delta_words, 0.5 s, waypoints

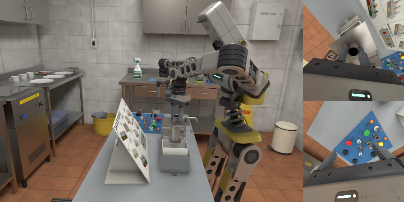R 88 375 1446, 0 100 0, -55 0 -84, 110. L 125 359 936, 0 100 0, -65 0 76, 33. Base. Camera 607, 1 29 96, 100 -2 0

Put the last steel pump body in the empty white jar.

R right 0 L left 1 down 57 ccw 2 close 10 B500500500
